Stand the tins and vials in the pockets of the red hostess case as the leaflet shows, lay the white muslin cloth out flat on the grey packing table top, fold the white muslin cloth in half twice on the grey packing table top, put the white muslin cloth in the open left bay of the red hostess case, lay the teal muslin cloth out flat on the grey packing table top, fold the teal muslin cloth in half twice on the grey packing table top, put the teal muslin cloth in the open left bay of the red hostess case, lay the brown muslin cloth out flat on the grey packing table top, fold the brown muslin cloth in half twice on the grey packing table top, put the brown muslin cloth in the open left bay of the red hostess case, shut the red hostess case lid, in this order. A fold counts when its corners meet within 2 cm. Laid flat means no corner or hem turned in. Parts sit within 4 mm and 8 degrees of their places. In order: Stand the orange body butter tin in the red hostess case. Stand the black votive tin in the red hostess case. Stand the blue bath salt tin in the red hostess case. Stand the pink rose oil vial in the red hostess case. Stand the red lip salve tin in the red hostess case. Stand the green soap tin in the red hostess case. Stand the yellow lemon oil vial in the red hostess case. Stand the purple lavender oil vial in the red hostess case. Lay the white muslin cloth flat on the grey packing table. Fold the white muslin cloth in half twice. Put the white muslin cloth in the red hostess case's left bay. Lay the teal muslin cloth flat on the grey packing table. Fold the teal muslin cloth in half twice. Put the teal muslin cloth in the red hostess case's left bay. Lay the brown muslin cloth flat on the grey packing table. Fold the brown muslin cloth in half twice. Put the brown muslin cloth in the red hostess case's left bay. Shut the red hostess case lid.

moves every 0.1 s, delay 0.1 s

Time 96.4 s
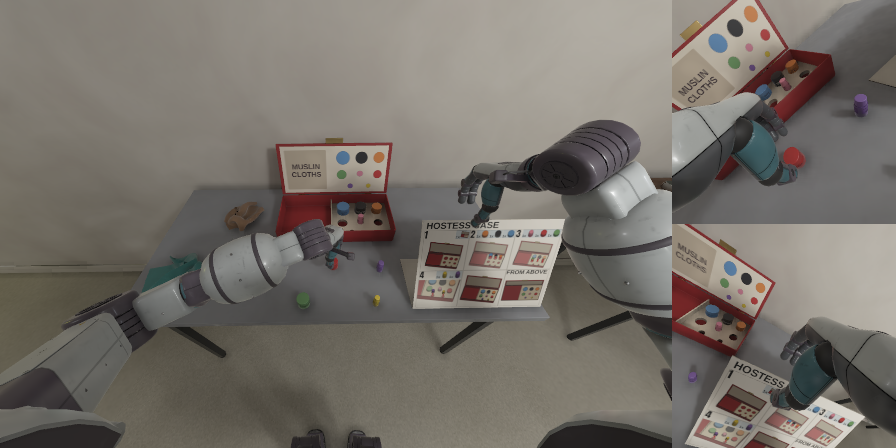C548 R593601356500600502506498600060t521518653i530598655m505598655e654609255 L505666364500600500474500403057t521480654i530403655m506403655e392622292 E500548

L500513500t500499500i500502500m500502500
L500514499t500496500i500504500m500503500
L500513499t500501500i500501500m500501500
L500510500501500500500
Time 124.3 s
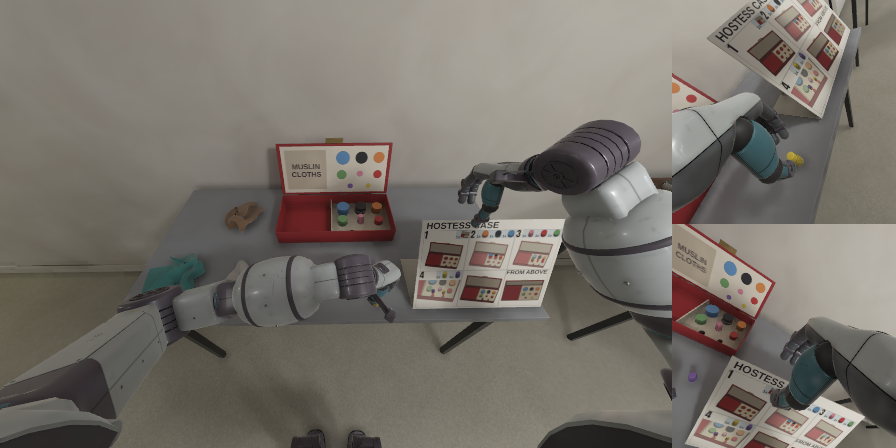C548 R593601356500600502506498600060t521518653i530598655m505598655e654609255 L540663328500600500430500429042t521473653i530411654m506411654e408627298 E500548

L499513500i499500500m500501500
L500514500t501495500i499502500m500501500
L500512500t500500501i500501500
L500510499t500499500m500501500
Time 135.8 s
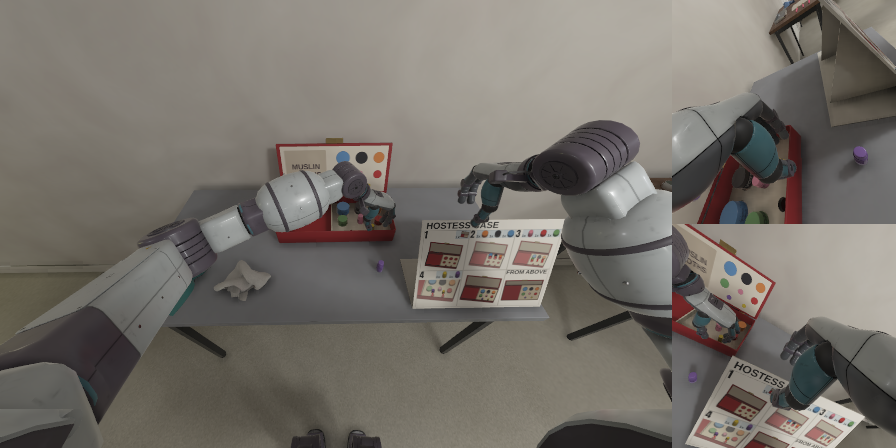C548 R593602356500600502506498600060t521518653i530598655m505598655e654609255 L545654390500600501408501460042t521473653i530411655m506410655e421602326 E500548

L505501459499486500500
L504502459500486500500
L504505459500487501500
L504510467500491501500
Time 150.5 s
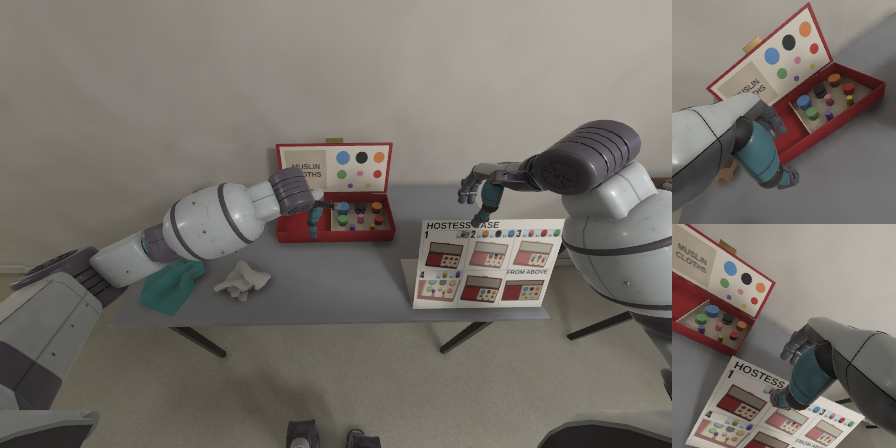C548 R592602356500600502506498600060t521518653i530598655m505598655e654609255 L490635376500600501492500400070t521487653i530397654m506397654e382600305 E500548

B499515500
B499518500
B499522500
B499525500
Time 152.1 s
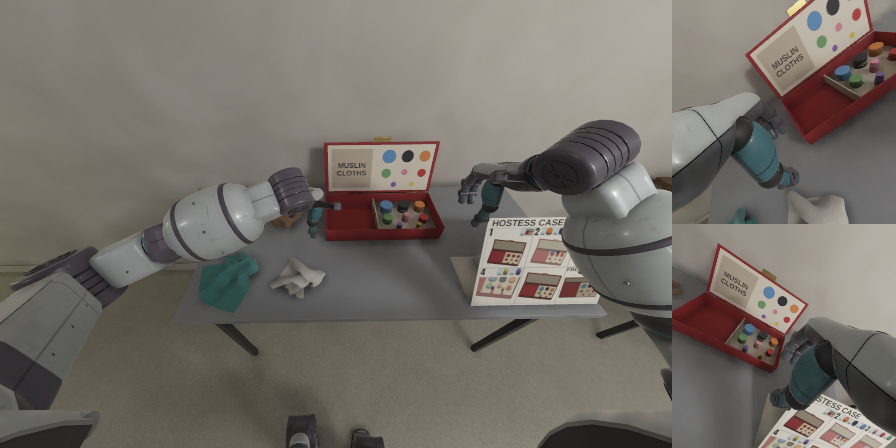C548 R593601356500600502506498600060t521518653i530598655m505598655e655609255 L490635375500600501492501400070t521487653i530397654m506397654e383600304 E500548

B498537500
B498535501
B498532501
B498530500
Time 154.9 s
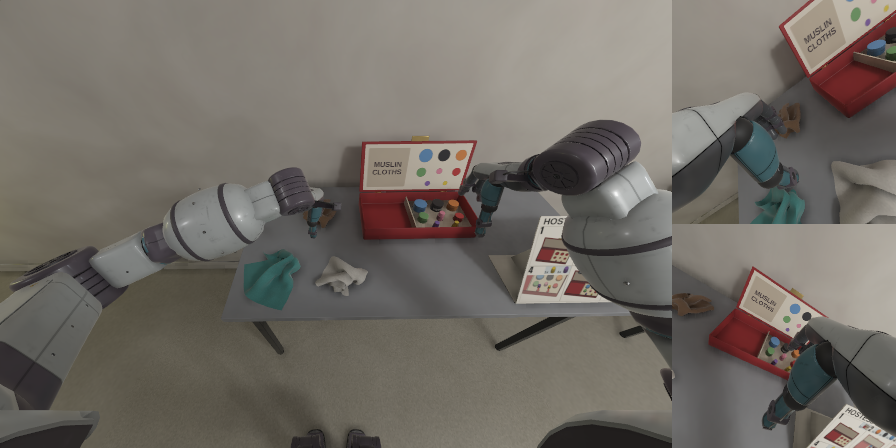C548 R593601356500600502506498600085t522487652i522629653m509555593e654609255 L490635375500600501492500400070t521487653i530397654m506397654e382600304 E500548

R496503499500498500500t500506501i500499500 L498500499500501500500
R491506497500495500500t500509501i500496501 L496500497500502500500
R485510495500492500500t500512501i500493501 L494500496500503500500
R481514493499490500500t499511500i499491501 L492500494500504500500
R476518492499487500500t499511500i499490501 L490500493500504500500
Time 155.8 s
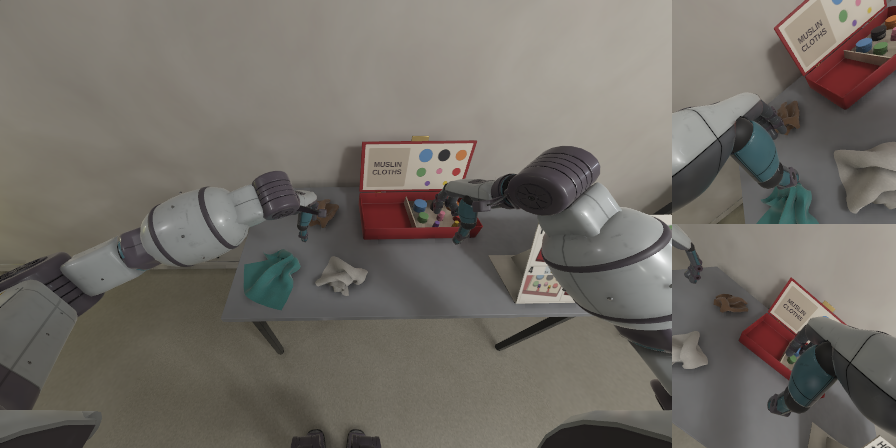C548 R578612352500600501479499598053t521510653i521611655m509555593e652613253 L484635371499600501482501402070t521487653i530397654m506397654e374597298 E500548

R471520492499484500500t500503500i500489500 L488501492500506500500
R471521492499485500500t500502500i500495500 L489501492499506500500
R471520493500485500500t500502500i500496500 L488501492499505500500
R471520493500485500500i500497500m500500499 L488501493500505500500
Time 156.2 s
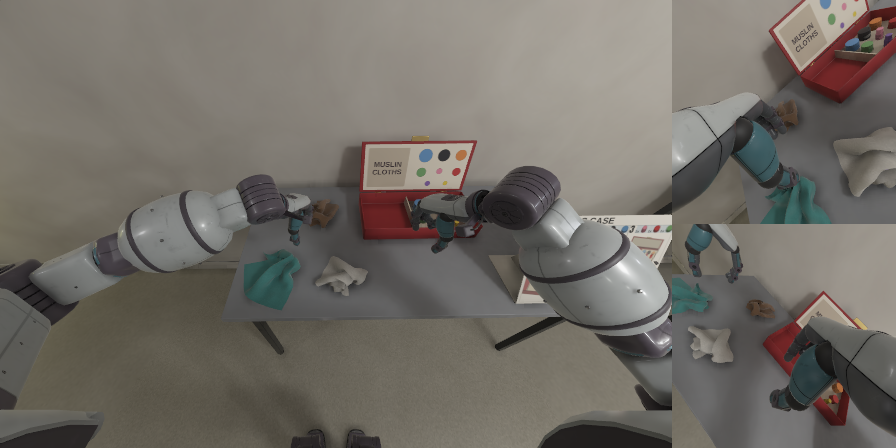C548 R565621348501600500457500590039t521517653i521598655m509555593e649616253 L479636368500600501474501403070t521487653i530397654m506397654e368594293 E500548

R471520493500485501500t500499500i500499500e489512503 L487501492500505500500
R470521493499485501500t500499500i500499500e487513504 L488500492500506500500
R469521493499484500500t500501500e487512506 L488500492500506499500
R469519493500484500500 L488499493500505499500
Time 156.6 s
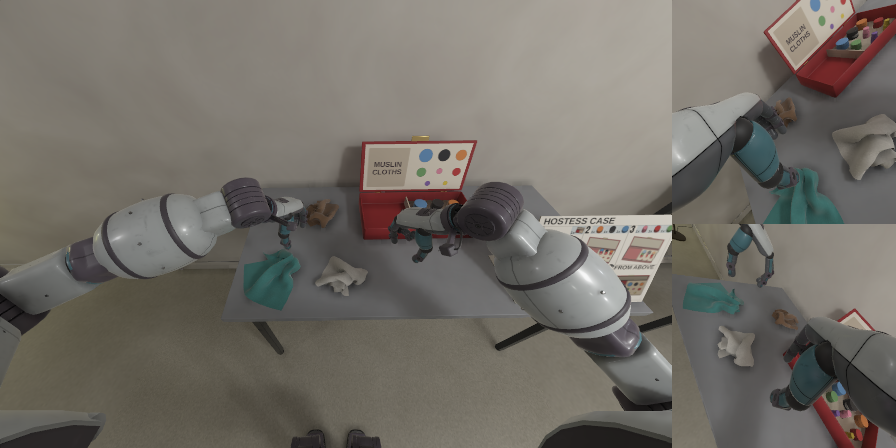C548 R552630345500600500438500578037t521518653i521596655m509555593e645621255 L474636364499600501466501406070t521487653i530397654m506397654e362591287 E500548

R468520492500485500500 L488501492499505500500
R468518492500485500500 L488501492499505500500
R467517493500485501500 L488500493500505500500
R468519493499485501500 L488501493500506500500
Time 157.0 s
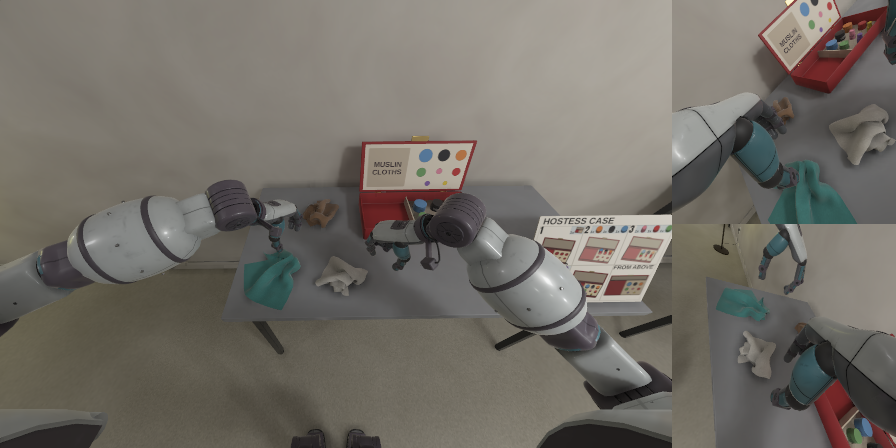C548 R539638342501600500421501562035t521519653i521596655m509555592e639625259 L469636361500600501459500409070t521487653i530397654m506397654e356587282 E500548

R468520494500485500500 L488501492500506500500
R469520495500485500500 L488500492499505499500e488486488
R470522495499484501500 L488500492499505499500
R472525497500484500500 L488500493500505500500
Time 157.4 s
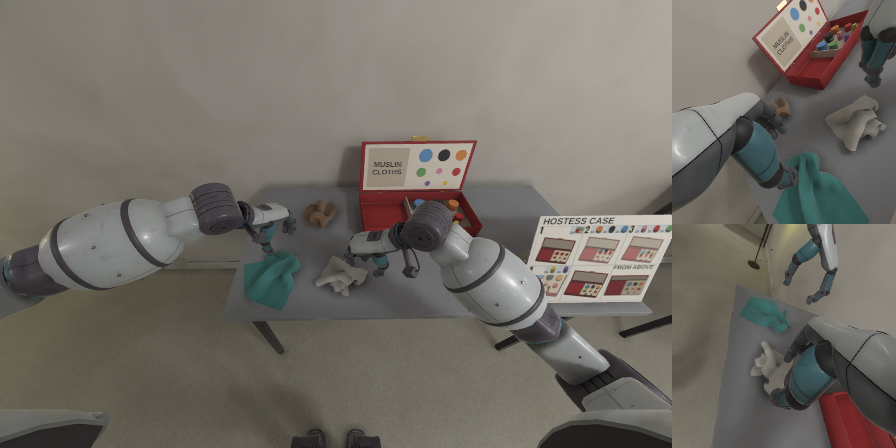C548 R525646339501600500409501542035t521520653i521596655m509555592e631630265 L464636358500600501452500413070t521487653i530397654m506397654e351582276 E500548

R475527498500485500500 L489501493500505500500
R481527498500488501500 L490501493500505500500
R487525500500490501500 L492501494499504500500
R491520499500493500500e490506500 L494500496499503500500
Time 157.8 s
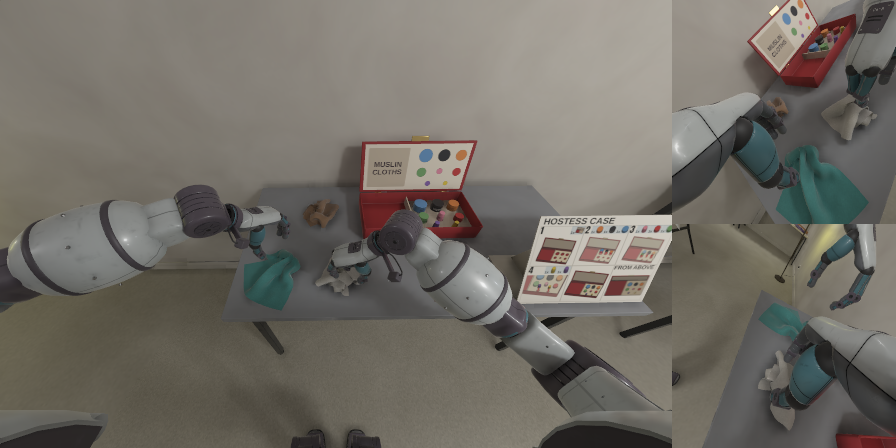C548 R515658338501600500402501522035t521520653i521596655m509555592e625633269 L459636355500600501445501417070t521487653i530397654m506397654e347577271 E500548

R495514500500496500500 L496500498
R498508500500498500500 L498500499
L499501499
hold
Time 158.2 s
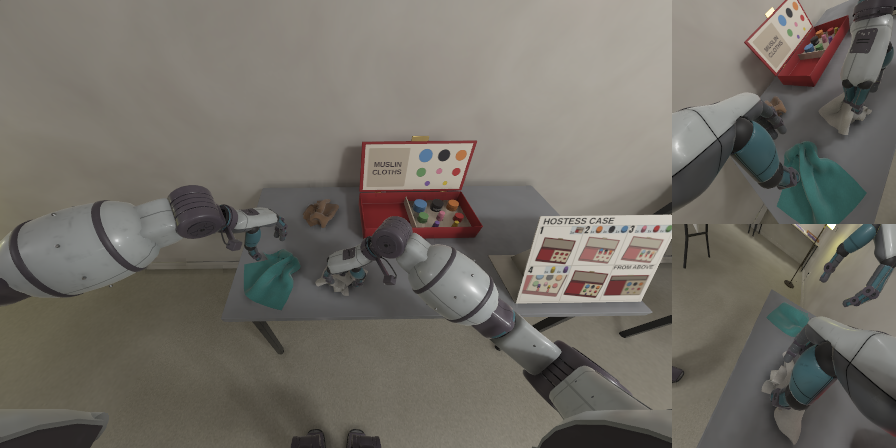C548 R512664338501600500401501514035t521520653i521596655m509555592e622635269 L457637354500600500443500418070t521487653i530397654m506397654e346576269 E500548

hold
R500503500
R499506500
R499509500
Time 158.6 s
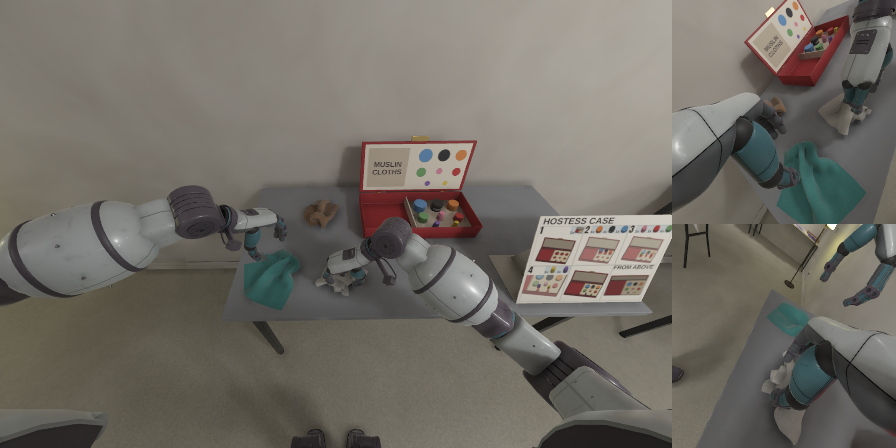C548 R512665338501600501401500514035t521520653i521596655m509555592e622635269 L457637354500600500443500418070t521487653i530397654m506397654e346576269 E500548

R500512500
R500516500
R500517501
R500517501
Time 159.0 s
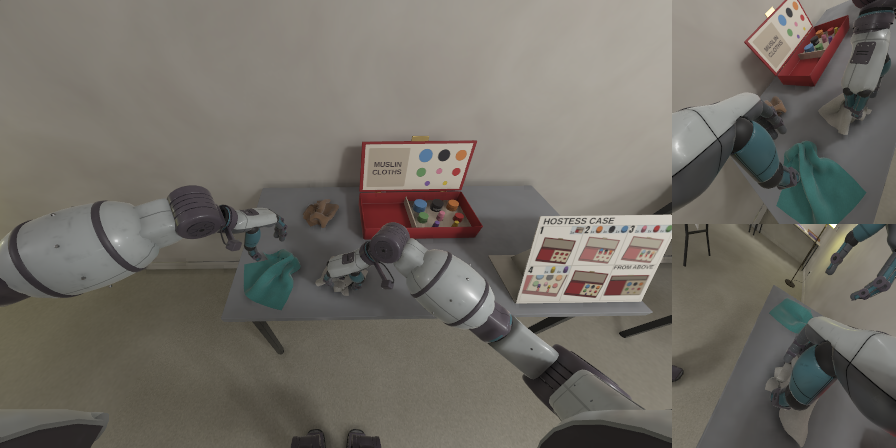C548 R512671338501600500401501515035t521520653i521596655m509555592e621636267 L457637354500600500443500418070t521487653i530397654m506397654e346576269 E500548

R500517502
R500516502
R500513502
R500509501
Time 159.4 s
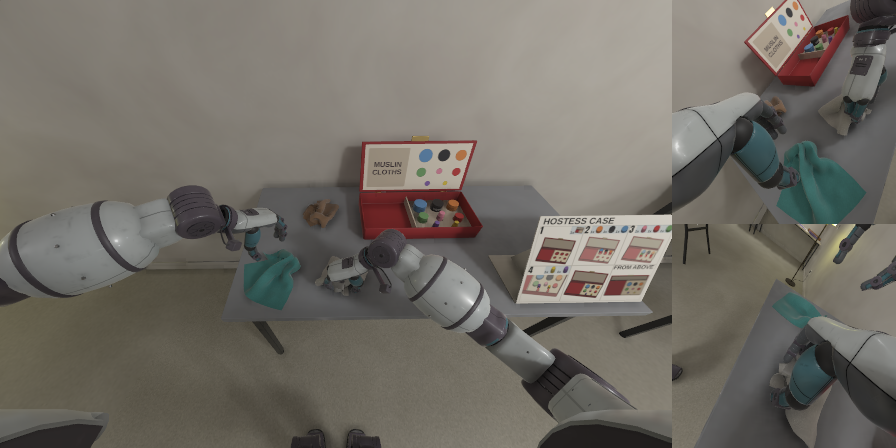C548 R512678339501600500401501515035t521520653i521596655m509555592e621637266 L457637354500600500443500418070t521487653i530397654m506397654e346576269 E500548

R500506501
hold
Ri500501500
hold
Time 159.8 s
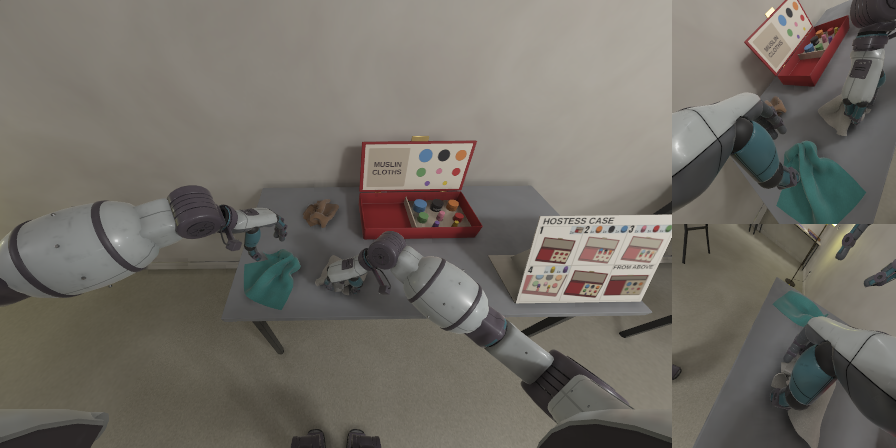C548 R511679339500600501401500515035t521520653i521595655m509555592e620638265 L457637354500600500443500418070t521487653i530397654m506397654e346576269 E500548

hold
Rt500503500i500497500
Rt500505500i500496500
hold
Rt500504500i500495500
Rt500504500
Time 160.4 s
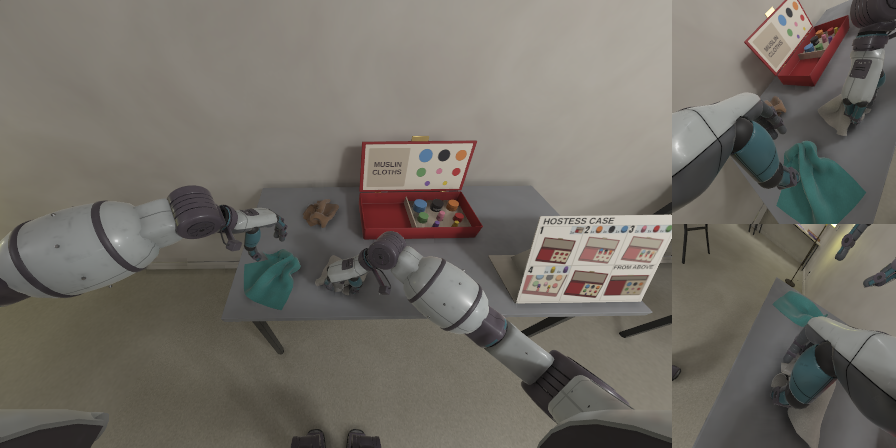C548 R511679339500600501401500515031t521523653i522594655m509554592e620638265 L457637354500600500443500418070t521487653i530397654m506397654e346576269 E500548

Ri501495500
Rt500504500i501495500
Rt500504500
Rt500504500i501495500
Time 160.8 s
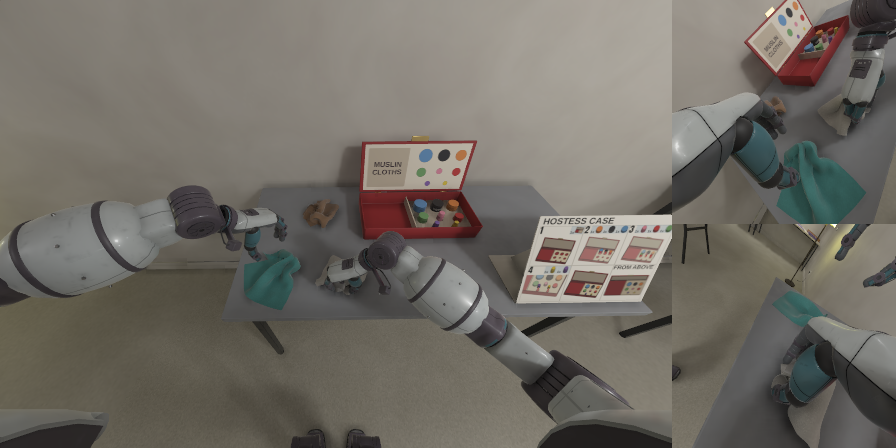C548 R511679339500600501401500515025t522527653i522592655m509554592e620638265 L457637354500600500443500418070t521487653i530397654m506397654e346576269 E500548

Rt500504500i501495500
Rt500504500i501495500
Rt499504500i500494500
Rt499504500i500494500
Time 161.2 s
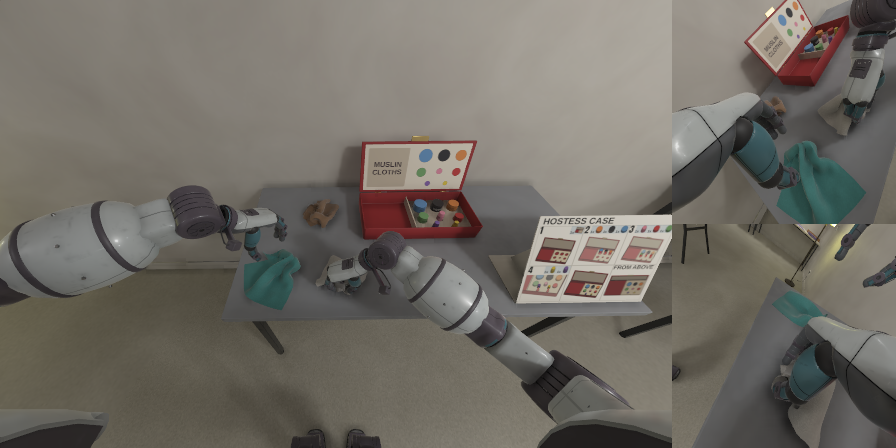C548 R511679339500600501401500515019t522532653i522589655m509554592e620638265 L457637354500600500443500418070t521487653i530397654m506397654e346576269 E500548

R501503500t500504500i501494500
Rt500504500i501493500
Rt500504500i501493500
Rt500504500i501492499
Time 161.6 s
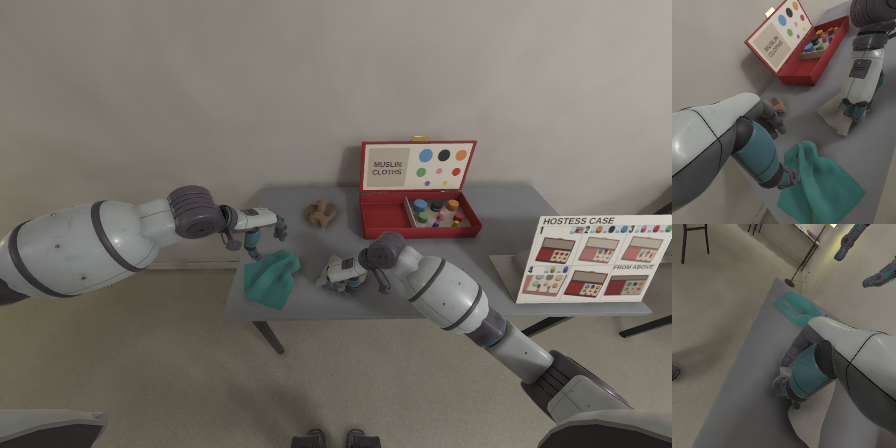C548 R511679340500600501401499515013t521537653i523585655m509554592e620638265 L457637354500600500443500418070t521487653i530397654m506397654e346576269 E500548

Rt500504500i501491499
Rt500504500i501492499
Rt500504500
Rt500504500i501494500
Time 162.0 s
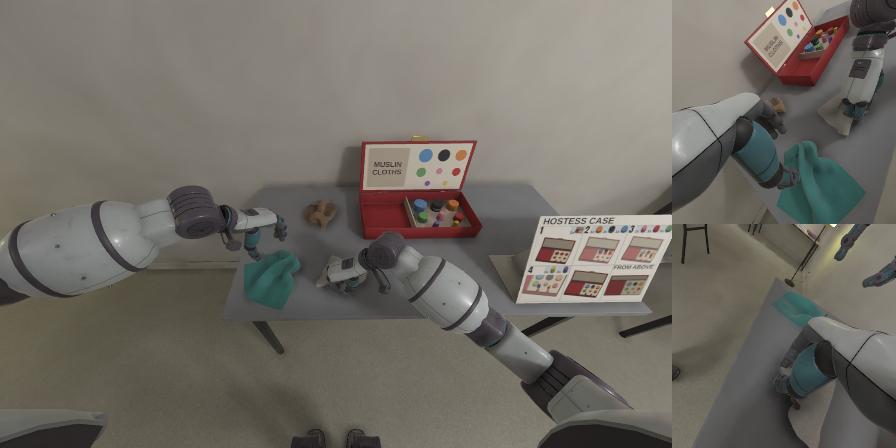C548 R511679340500600501401500515004t521542653i523578655m509554592e620638265 L457637354500600500443500418070t521487653i530397654m506397654e346576269 E500548

Rt500505500
Rt500505500i501494500
Rt500505500i501493500
Rt500505500i501492500
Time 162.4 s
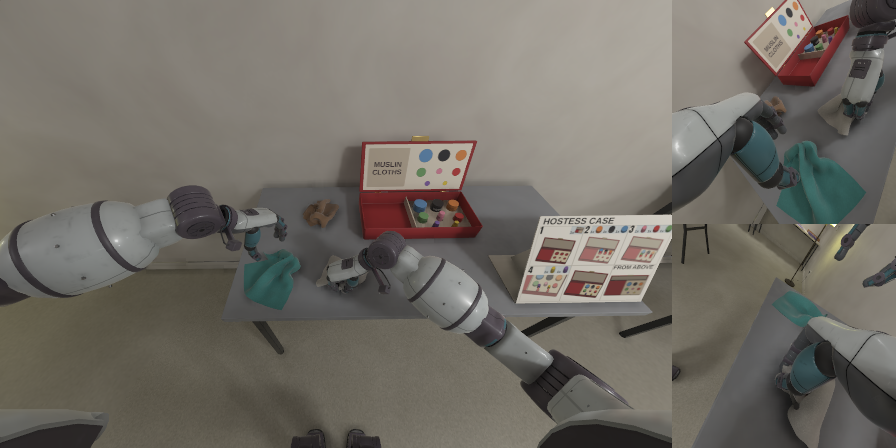C548 R511679340500600501401500515000t522546654i524574656m509554592e620638265 L457637354500600500443500418070t521487653i530397654m506397654e346576269 E500548

Rt500505500i501491499
Rt500507500i502490498
Rt500505498i501492498
Rt501509497i502488497m500500498
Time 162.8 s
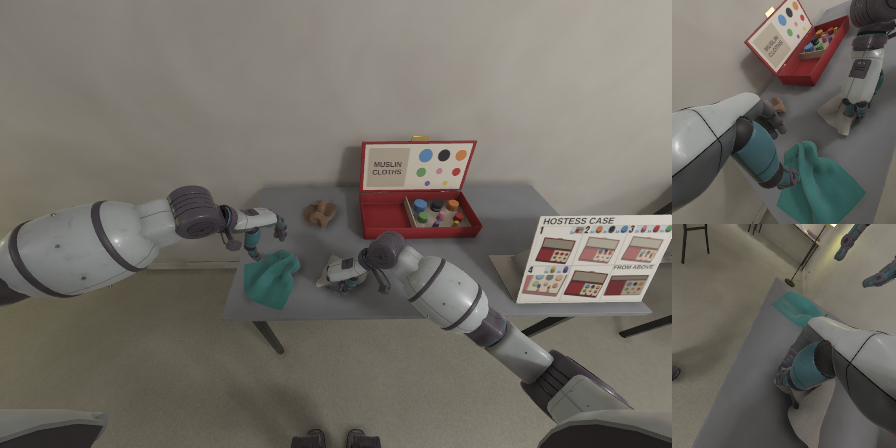C548 R511679340500600501401500515000t521549655i524570656m509554592e620638265 L457637354500600500443500418070t521487653i530397654m506397654e346576269 E500548

Rt501513495i502484495m500499496
hold
Rm500500496
Rt501513496m500500496
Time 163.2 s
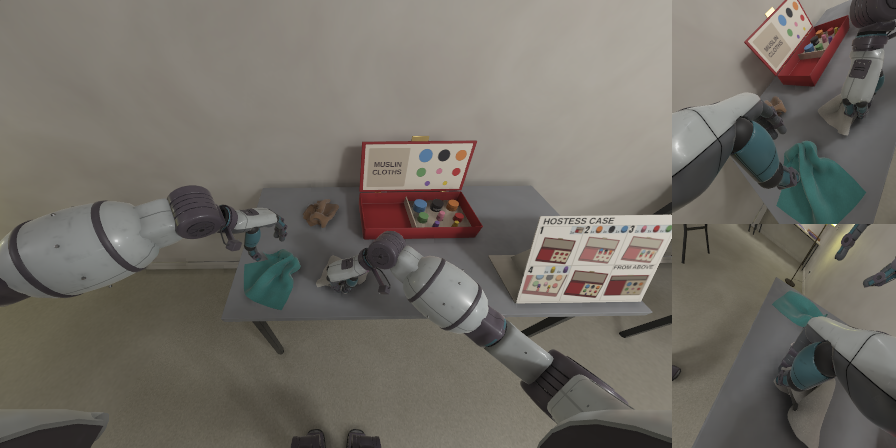C548 R511679339500600501401500515000t521549654i524569656m509554590e620638265 L457637354500600500443500418070t521487653i530397654m506397654e346576269 E500548

Rm500500496
Rm500500496
Rm500500496
Rt502519494i504480493
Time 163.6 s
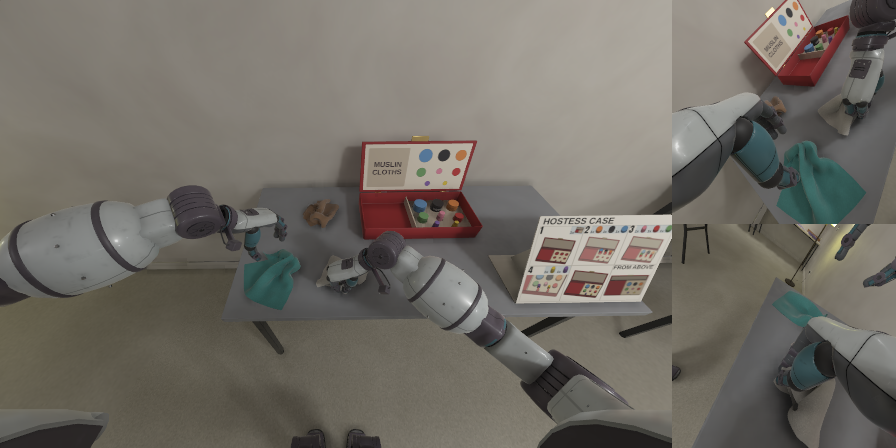C548 R511679339500600501401500515000t521549654i524569656m509554585e620638265 L457637354500600500443500418070t521487653i530397654m506397654e346576269 E500548

Rt503527490i505471489m500501498
Rt503529488i505469487m500501498
Rm500501498
Rt502530488m500501498
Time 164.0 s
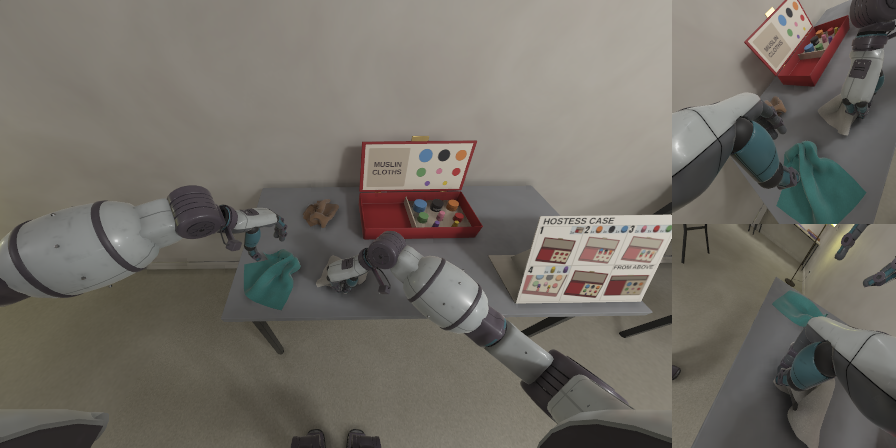C548 R511679340500600501401500515000t522549654i526568656m509555580e620638265 L457637354500600500443500418070t521487653i530397654m506397654e346576269 E500548

R501503499
hold
R501501499
R501497499
R501491499
R501485499
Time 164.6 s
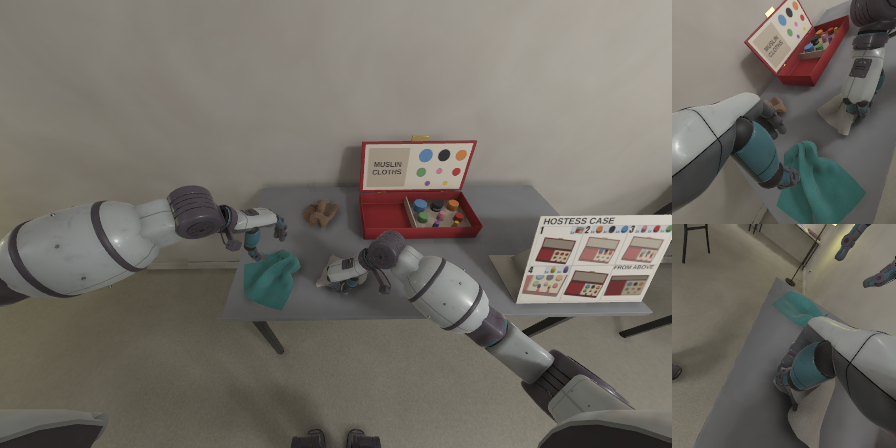C548 R511679339500600500401500515000t522549654i526568656m509556579e620638265 L457637353500600500443500418070t521487653i530397654m506397654e346576269 E500548

R502480498
R502477499
R503475500499500501500
R504475501499502502500
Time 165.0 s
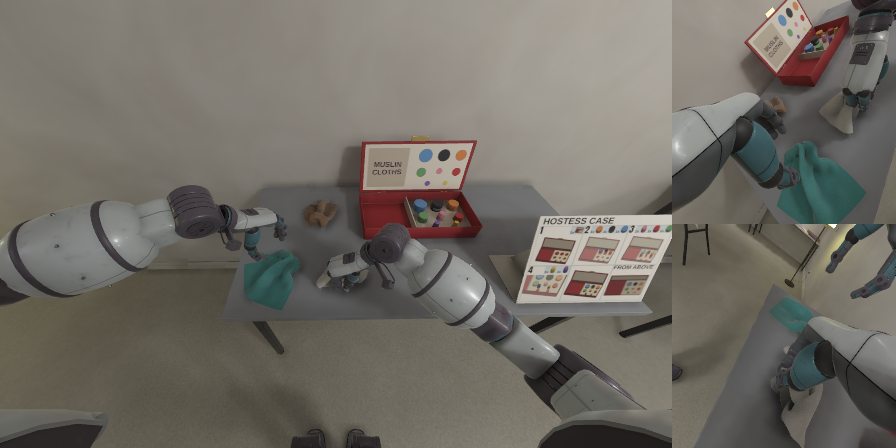C548 R512671339500600501401500515000t522549654i526568656m509556579e622636267 L457637354500600500443500418070t521487653i530397654m506397654e346576269 E500548

R504475501500503503500
R505475502501504504500e505498496
R505477502501505505500
R504482502501504504500
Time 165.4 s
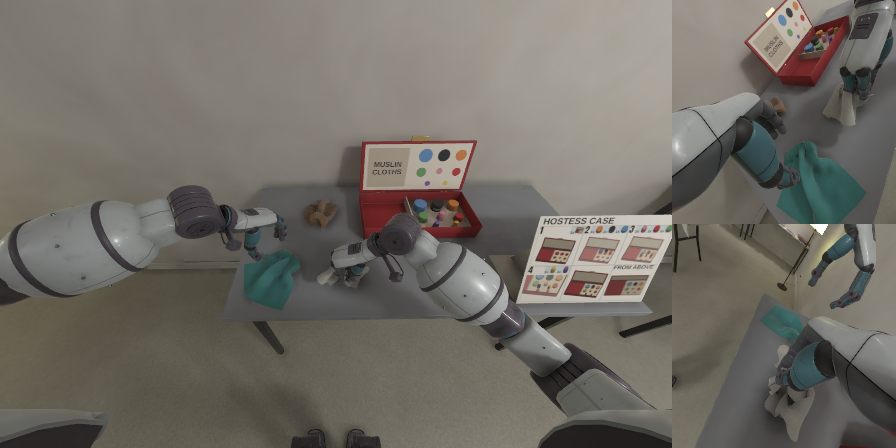C548 R514658340495600502402495519000t522549654i526568656m509556579e624634268 L457637354500600500443500418070t521487653i530397654m506397654e346576269 E500548

R503487502501503503500
R503491502500503503500
R502494501
hold
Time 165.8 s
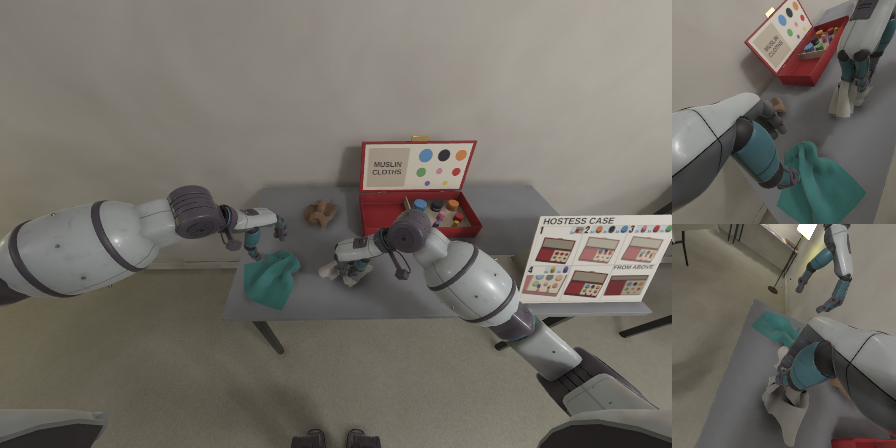C548 R515653340491600502403490524000t522549654i526568656m509556579e626633266 L457637354500600500443500418070t521487653i530397654m506397654e346576269 E500548

hold
hold
hold
hold
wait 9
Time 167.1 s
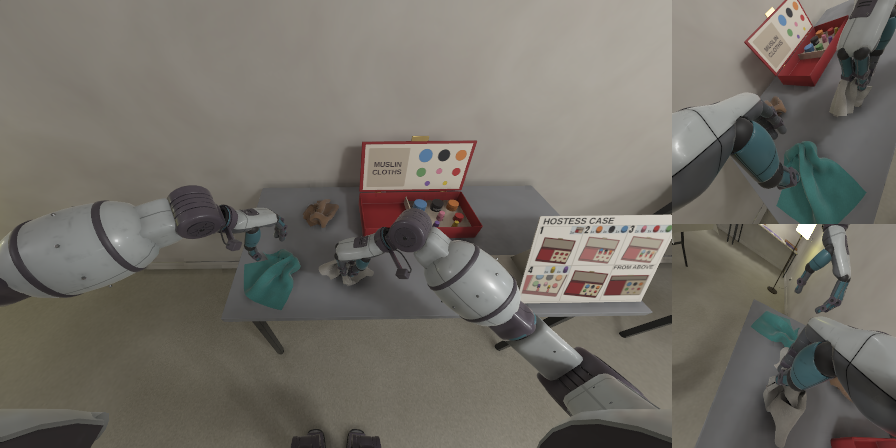C548 R515653341490600502403490524000t522549654i526568656m509556579e627633266 L457637354500600500443500418070t521487653i530397654m506397654e346576269 E500548

hold
hold
hold
hold
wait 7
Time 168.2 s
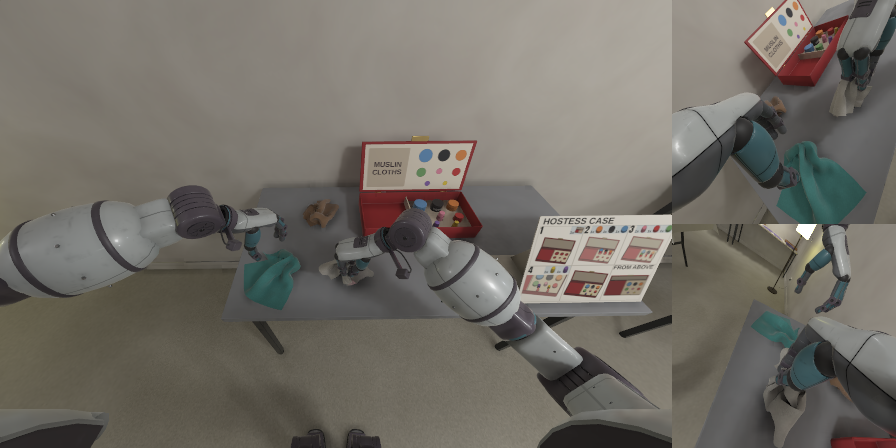C548 R515653340490600502403490524000t522549654i526568656m509556579e627633266 L457637354500600500443500418070t521487653i530397654m506397654e346576269 E500548

hold
hold
hold
hold
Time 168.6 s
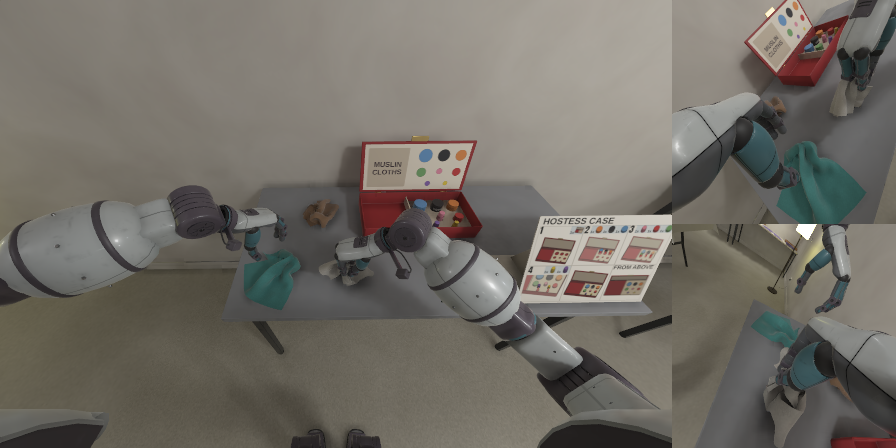C548 R515653340490600502403490524000t522549654i526568656m509556579e627633266 L457637354500600500443500418070t521487653i530397654m506397654e346576269 E500548

hold
hold
hold
hold
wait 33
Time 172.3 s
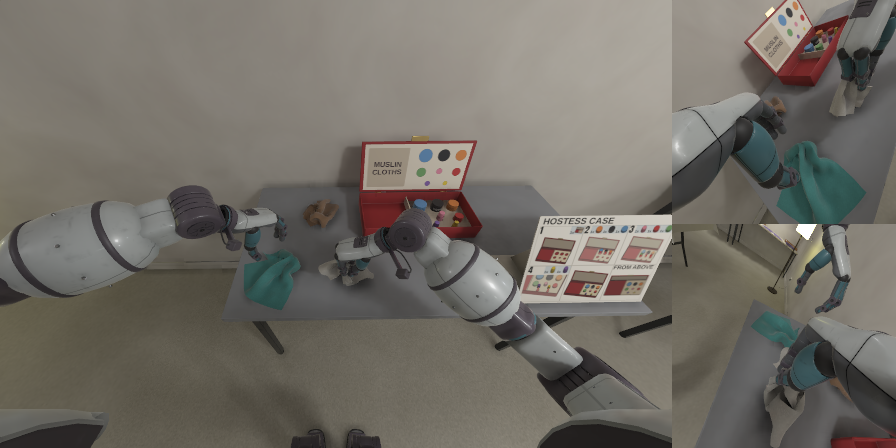C548 R515653340490600502403490524000t522549654i526568656m509556579e627633266 L457637354500600500443500418070t521487653i530397654m506397654e346576269 E500548

R502495501501501502500
R504489503501502503500
R507481505501503504500
R508475506502504506500
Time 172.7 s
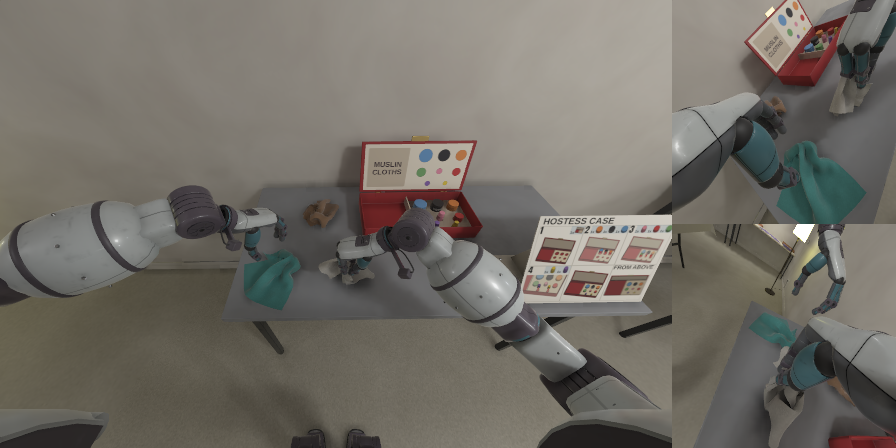C548 R516650341488599503404488526000t522549654i526568656m509556579e628633265 L457637354500600500443500418070t521487653i530397654m506397654e346576269 E500548

R510470507502505508500
R510466507503505509500
R510464508503505509500
R509464508503505510500e505499493
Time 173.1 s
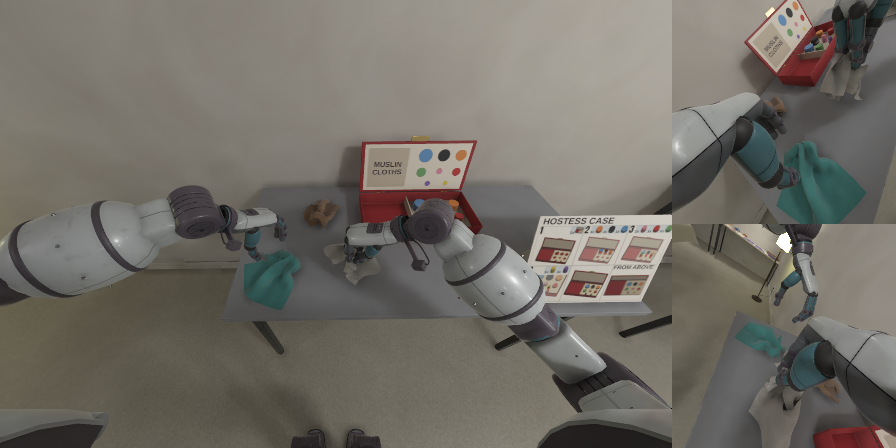C548 R520637344478597508408477531000t521549654i526568656m509556579e632630263 L457637354500600500443500418070t521487653i530397654m506397654e346576269 E500548

R508464508504505510500
R506464507504505510500
R505463507504504510500
R506464507504504510500
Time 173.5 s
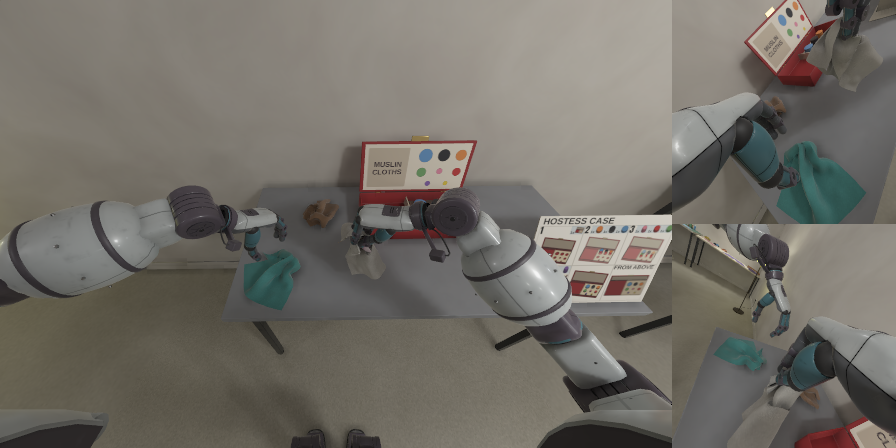C548 R522623347467593514414464536000t521549654i526568656m509556579e634629260 L457637353500600500443500418070t521487653i530397654m506397654e346576269 E500548

R505464507505504511500
R504465506505504511500e496505496
R503469505505503509500e495506498
R502475505504502507500e495504499
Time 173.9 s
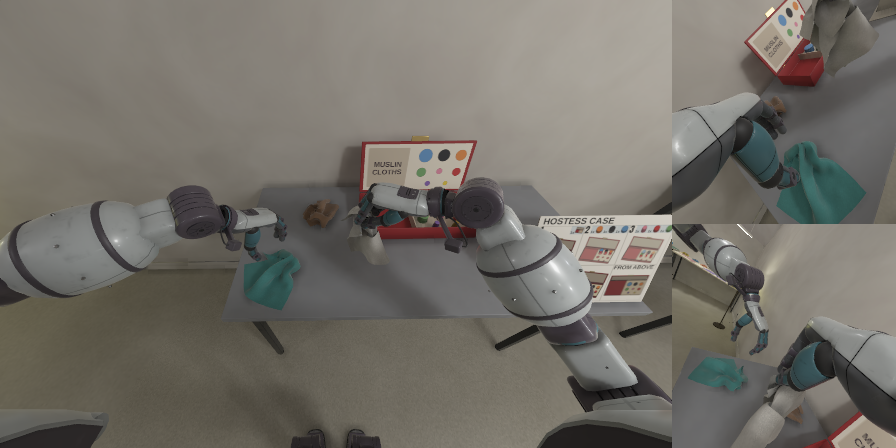C548 R524607351454586522423449538000t521549654i526568656m509556579e634630259 L457637353500600500443500418070t521487653i530397654m506397654e346576269 E500548

R501481504503501506500e496503499
R500487502503501504500
R500495501501501502500
hold
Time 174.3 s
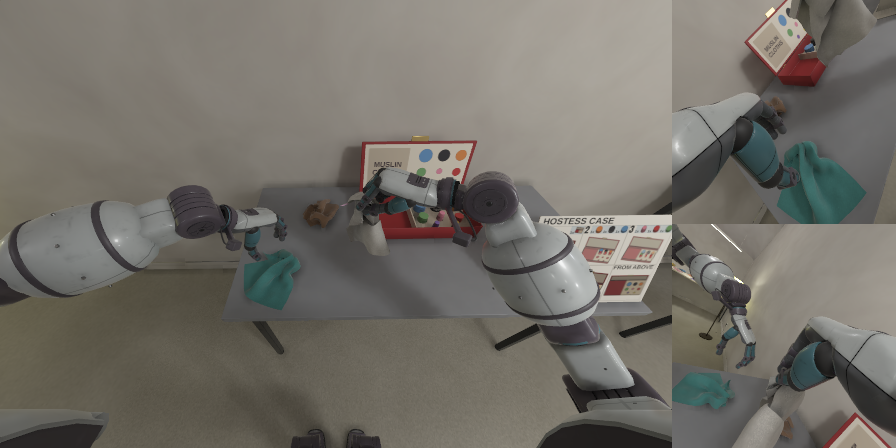C548 R525596353447580529430439537000t521549654i526568656m509556579e633631259 L457637353500600500443500418070t521487653i530397654m506397654e346576269 E500548

R500500500
hold
hold
hold
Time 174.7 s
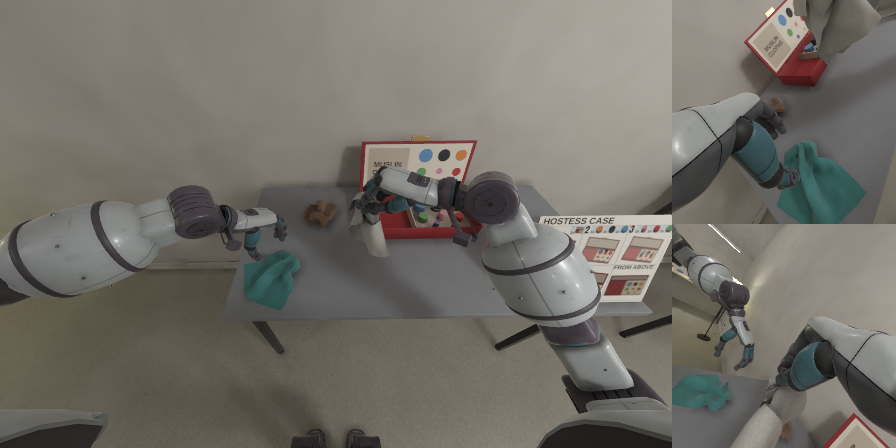C548 R525596353446579529430439537000t521549654i526568656m509556579e633631259 L457637354500600500443500418070t521487653i530397654m506397654e346576269 E500548

hold
hold
hold
hold
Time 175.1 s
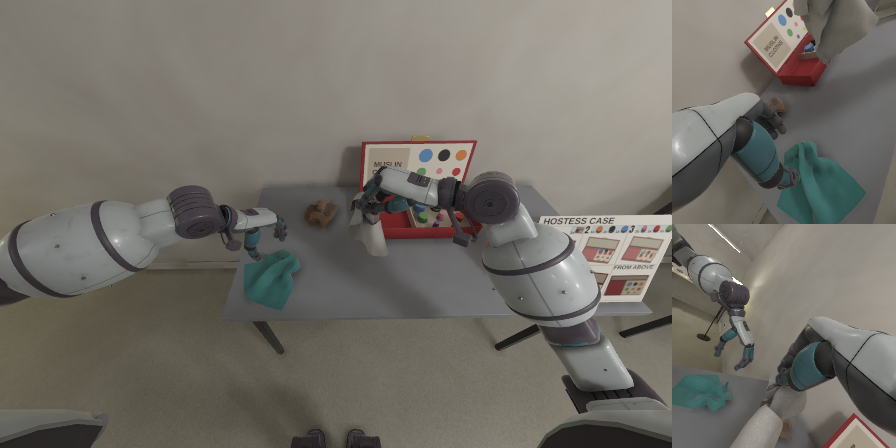C548 R525596353446579529430439537000t521549654i526568656m509556579e633631259 L457637354500600500443500418070t521487653i530397654m506397654e346576269 E500548

hold
hold
hold
hold
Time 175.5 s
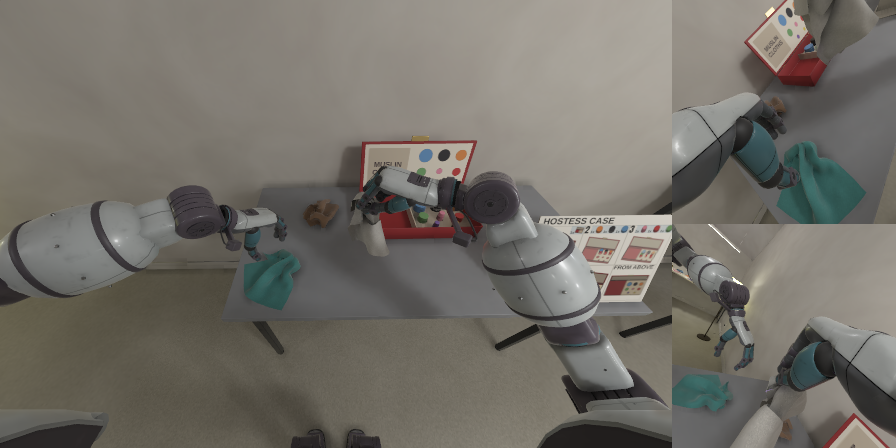C548 R525596353446579529430439537000t521549654i526568656m509556579e633631259 L457637354500600500443500418070t521487653i530397654m506397654e346576269 E500548

hold
hold
hold
hold
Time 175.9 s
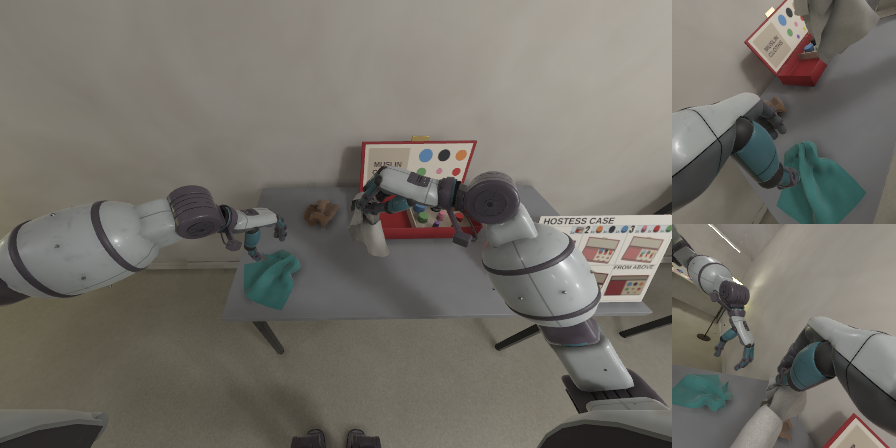C548 R525596353446579529430439537000t521549654i526568656m509556579e633631259 L457637354500600500443500418070t521487653i530397654m506397654e346576269 E500548

hold
hold
hold
hold
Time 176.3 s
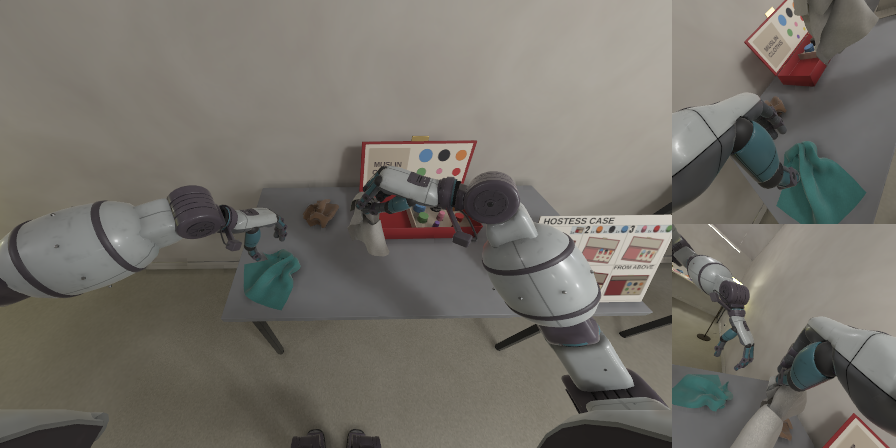C548 R525596353446579529430439537000t521549654i526568656m509556579e633631259 L457637354500600500443500418070t521487653i530397654m506397654e346576269 E500548

hold
hold
hold
hold
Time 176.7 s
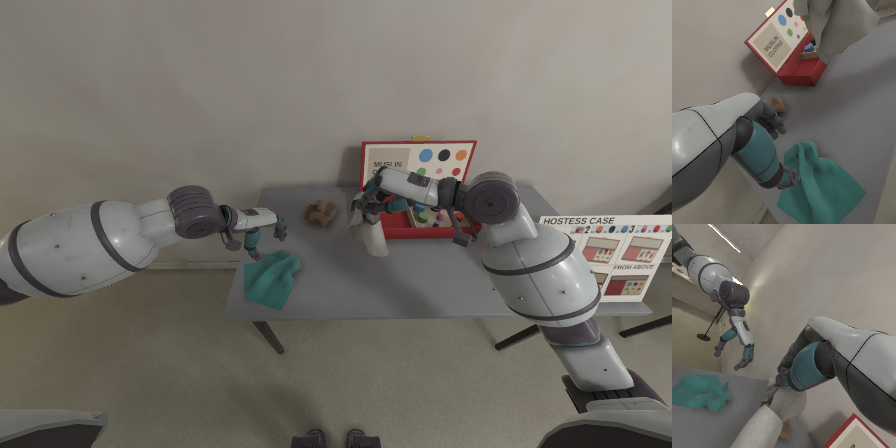C548 R525596353446579529430439537000t521549654i526568656m509556579e633631259 L457637354500600500443500418070t521487653i530397654m506397654e346576269 E500548

hold
L502499501502502498500
L504497501503503497500
L506496501504504495500
L508495502505505493500
